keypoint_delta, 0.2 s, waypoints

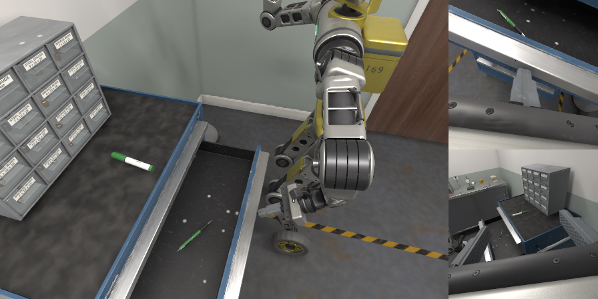R 74 236 975, -63 16 -76, -77 -11 62, 110. L 114 730 400, -86 52 2, 3 1 100, 0. Camera 793, 0 74 67, 100 0 0

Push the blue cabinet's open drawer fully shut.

R499500500500500500500500500 L453501512499498506499498497
